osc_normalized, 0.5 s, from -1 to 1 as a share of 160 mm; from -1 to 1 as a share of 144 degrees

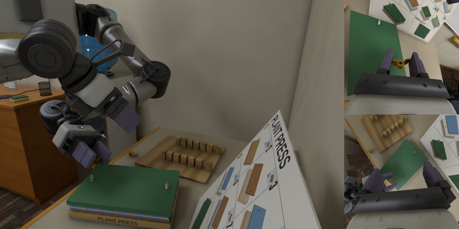R 560 45 245, -3 62 -79, 100 2 -2, 94. L 498 12 130, 90 21 -39, 37 -85 37, 41. Base. Camera 959 -150 392, -72 62 -32, 65 76 0

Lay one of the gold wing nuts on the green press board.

[0.000, 0.000, 0.000, 0.000, 0.000, 0.000, -1.00, 0.057, -0.279, -0.204, 0.134, -0.044, -0.056, 0.33, 0.000, 0.000, 0.000]
